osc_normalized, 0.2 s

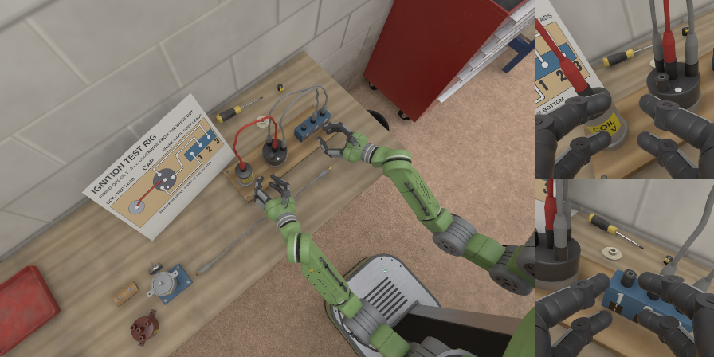R 696 -79 132, 90 24 -38, 36 -89 29, 23, tips 18 -19 146, 18 19 146, -18 19 146, -18 -19 146. L 688 176 140, 89 -25 -39, -38 -87 -31, 23, tips 19 19 146, 18 -19 146, -18 -19 146, -18 19 147. Base. Camera 436 348 1099, 26 -18 -95, -62 -78 -2

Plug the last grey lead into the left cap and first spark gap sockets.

[-0.061, 0.043, -0.033, -0.137, 0.129, 0.129, 0.64, 0.000, 0.000, 0.000, 0.000, 0.000, 0.000, 0.000, 0.000, 0.000, 0.000, 0.000, 0.000, -0.044, 0.208, -0.031, 0.124, 0.126, -0.133, 0.64, 0.000, 0.000, 0.000, 0.000, 0.000, 0.000, 0.000, 0.000, 0.000, 0.000, 0.000, 0.000, 0.000, 0.000, 0.000]
